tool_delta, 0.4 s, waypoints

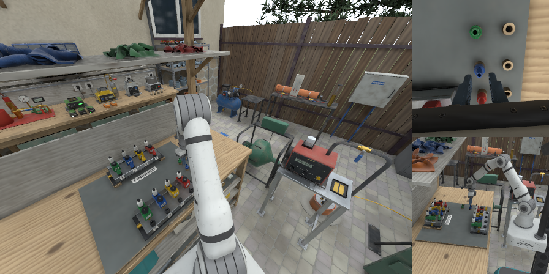R -123 637 624, 0 100 0, 69 0 72, 28. Base. Camera 728, 0 58 81, 100 0 0

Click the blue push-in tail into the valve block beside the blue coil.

R500498529499501500500 B500500500
